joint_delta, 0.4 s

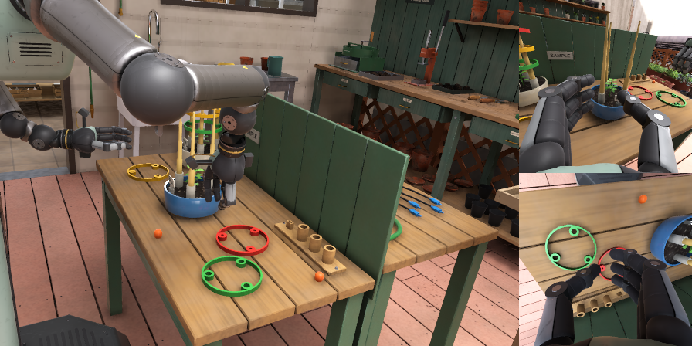R joints 34 70 -48 116 -76 -8 39, 400 -305 906, 2 27 -96, 6 96 27, 14, tips 0 -16 142, 23 15 145, 0 15 145, -23 15 145. L joints -40 42 -52 116 45 27 102, 278 121 920, 93 -38 -1, -38 -93 1, 34, tips 0 27 145, 23 -25 147, 0 -25 147, -23 -25 146. Torso joints 822. Base. Camera -14 -1138 1363, 49 79 -38, 87 -49 10

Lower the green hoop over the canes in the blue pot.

R577424348434512408449511t500494503i500505502m500505502r500505502 L499501500502500499499500t500500500i500501500m500500500r500500500 T499 B500500500
